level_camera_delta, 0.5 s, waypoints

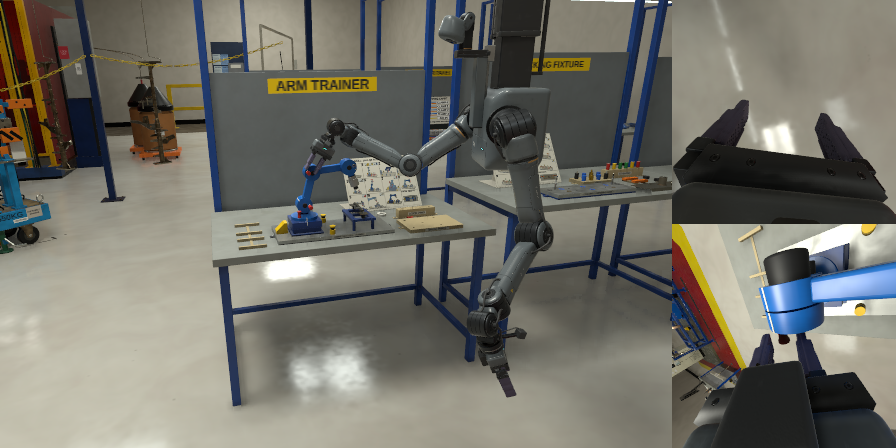R -113 385 1962, -52 85 -6, 83 52 21, 34. L 491 861 1137, 42 91 0, -17 8 -98, 94. Base. Camera 1456, 0 31 95, 100 2 0

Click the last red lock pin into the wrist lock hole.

R581507504499535525491 L500500500 B500500501
